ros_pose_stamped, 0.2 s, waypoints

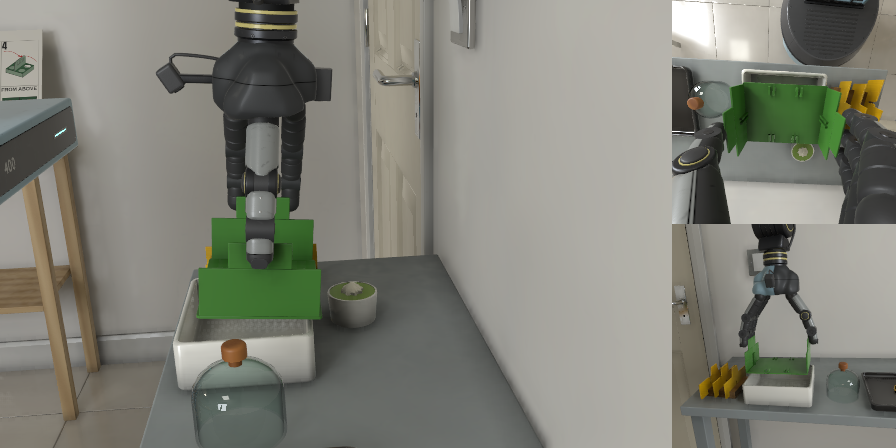R 499 -247 149, -9 -1 -100, -3 100 0, 151, tips 0 -88 177, 30 86 179, 0 86 178, -30 86 179. Camera 556 -986 384, 2 95 -32, 100 -4 -4
pose: {position: {x: 0.4991, y: -0.2475, z: 0.1493}, orientation: {x: 0.016, y: -0.999, z: 0.002, w: 0.046}}
gripper: {position: 0.1509}
thumb: {thumb_x: 0.0000, thumb_y: -0.0883, thumb_z: 0.1767}
index: {index_x: 0.0303, index_y: 0.0856, index_z: 0.1788}
middle: {middle_x: 0.0000, middle_y: 0.0859, middle_z: 0.1784}
ring: {ring_x: -0.0303, ring_y: 0.0861, ring_z: 0.1786}

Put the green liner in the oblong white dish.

pose: {position: {x: 0.4881, y: -0.2491, z: 0.1454}, orientation: {x: 0.016, y: -0.999, z: 0.004, w: 0.045}}
gripper: {position: 0.1360}
thumb: {thumb_x: 0.0000, thumb_y: -0.0789, thumb_z: 0.1797}
index: {index_x: 0.0303, index_y: 0.0810, index_z: 0.1800}
middle: {middle_x: 0.0000, middle_y: 0.0809, middle_z: 0.1801}
ring: {ring_x: -0.0303, ring_y: 0.0809, ring_z: 0.1804}
